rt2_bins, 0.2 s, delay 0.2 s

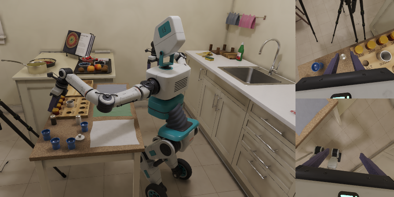R 362 -250 140, 0 0 -100, 0 -100 0, 128. L 442 668 115, 37 26 -89, 58 -81 0, 46. Base. Camera -699 1171 744, 56 -71 -44, -77 -63 4

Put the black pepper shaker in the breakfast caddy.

0 128 128 128 128 128 128 0 127 129 127 128 128 128 163 128 128 128
